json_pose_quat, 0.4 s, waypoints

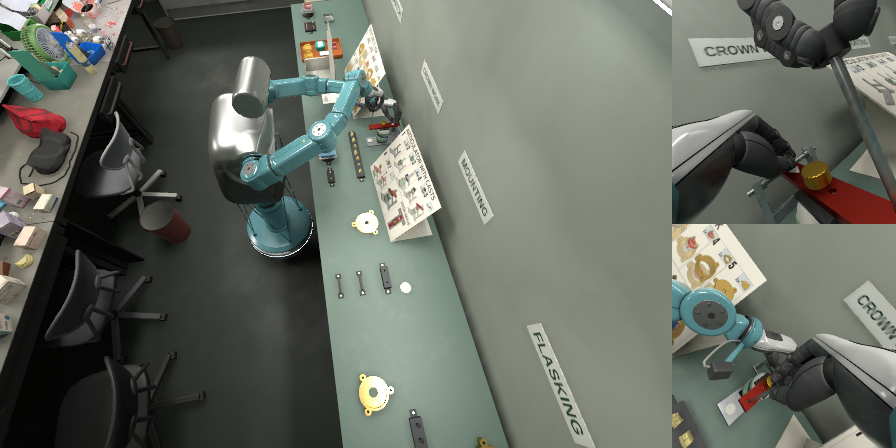R 627 93 228, 1 -1 -100, 95 31 1, 5, tips 15 35 124, 24 53 126, 6 58 125. L 745 90 131, 33 -60 -73, -76 29 -58, 0, tips 16 -44 123, 21 -54 126, 4 -52 125. Base. Camera 337 -940 1168, 3 44 -90, 99 -14 -3
{"right": {"position": [0.627, 0.093, 0.228], "rotation": [0.005, 0.586, 0.810, 0.000], "gripper": 0.005, "thumb": [0.015, 0.035, 0.124], "index": [0.024, 0.053, 0.126], "middle": [0.006, 0.058, 0.125]}, "left": {"position": [0.745, 0.090, 0.131], "rotation": [0.012, 0.470, -0.803, 0.367], "gripper": 0.000, "thumb": [0.016, -0.044, 0.123], "index": [0.021, -0.054, 0.126], "middle": [0.004, -0.052, 0.125]}, "base": [0.000, 0.000, 0.000]}

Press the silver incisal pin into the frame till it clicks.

{"right": {"position": [0.627, 0.092, 0.234], "rotation": [0.006, 0.586, 0.810, 0.004], "gripper": 0.000, "thumb": [0.018, 0.054, 0.117], "index": [0.022, 0.044, 0.122], "middle": [0.005, 0.046, 0.119]}, "left": {"position": [0.746, 0.089, 0.122], "rotation": [0.016, 0.472, -0.804, 0.361], "thumb": [0.015, -0.048, 0.122], "index": [0.021, -0.050, 0.124], "middle": [0.004, -0.049, 0.124]}}
